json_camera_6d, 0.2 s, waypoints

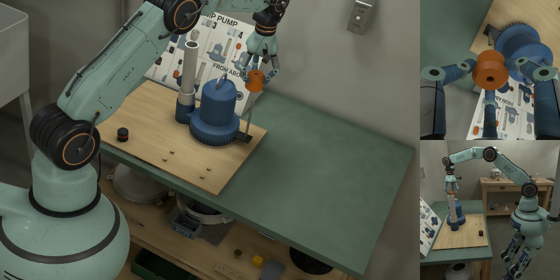R 137 -190 1635, -11 76 64, -88 -38 30, 47, tips 0 -31 146, 27 16 146, -28 16 146. Base. Camera 1157, 11 -75 -65
{"arm": {"position": [0.137, -0.190, 1.635], "rotation": [-0.468, 0.529, -0.708, -0.877, -0.380, 0.296], "gripper": 0.047, "thumb": [0.000, -0.031, 0.146], "index": [0.027, 0.016, 0.146], "middle": [-0.028, 0.016, 0.146]}, "base": [0.000, 0.000, 0.000]}

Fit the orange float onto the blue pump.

{"arm": {"position": [0.137, -0.190, 1.635], "rotation": [-0.468, 0.529, -0.708, -0.877, -0.380, 0.296], "gripper": 0.033, "thumb": [0.000, -0.022, 0.144], "index": [0.016, 0.008, 0.142], "middle": [-0.018, 0.011, 0.143]}, "base": [0.000, 0.000, 0.000]}
